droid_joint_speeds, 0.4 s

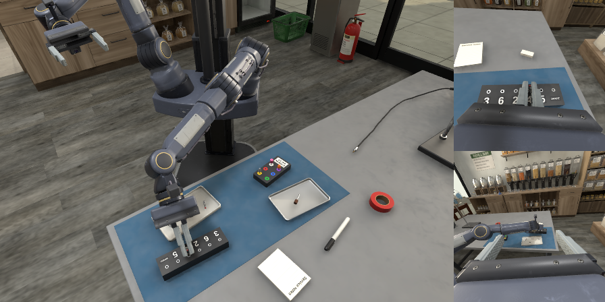R joints 7 -7 -18 107 63 66 77, 443 -246 378, 64 74 -22, 75 -66 -3, 110. L joints -13 89 20 18 90 -56 74, 826 91 52, 69 39 -61, 49 -87 0, 6. Torso joints 419. Camera 1159 259 701, -73 -12 -68, -12 99 -4

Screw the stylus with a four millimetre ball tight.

[0.00, 0.00, 0.00, 0.00, 0.00, 0.00, 0.00, 0.00, 0.17, -0.30, -0.02, 0.61, -0.10, 0.35, 0.04, 0.98, 0.000]
